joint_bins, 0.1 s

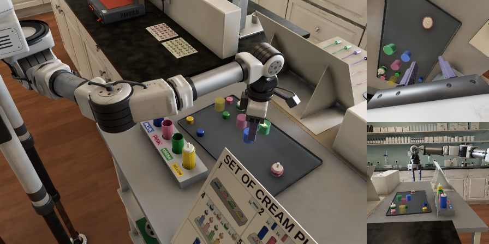R joints 77 97 -89 74 -82 94 -137, 710 -385 1006, -1 2 -100, -70 -71 0, 54. Torso joints 677. Base. Camera 226 -892 1654, 34 66 -67, 87 -49 -3

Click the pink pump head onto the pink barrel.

119 124 125 107 125 125 116 124 128 128 128 128
